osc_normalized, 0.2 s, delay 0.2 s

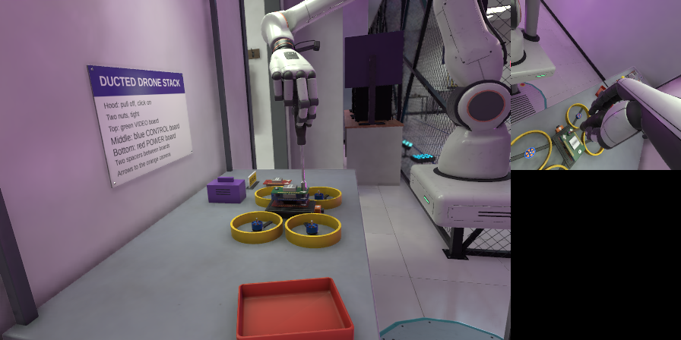R 493 69 1140, 1 1 -100, -43 90 1, 28, tips 22 41 177, 34 89 178, 9 91 178, -14 60 80, -31 59 72. Base. Camera 383 887 1215, 28 -93 -25, -96 -27 -8

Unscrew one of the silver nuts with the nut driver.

[0.001, -0.002, -0.001, 0.005, -0.008, -0.366, 0.44, -0.001, -0.025, 0.000, 0.000, 0.038, 0.001, 0.000, 0.032, 0.001, 0.001, -0.009, 0.015, -0.004, -0.006, 0.013, 0.000, 0.000, 0.000]
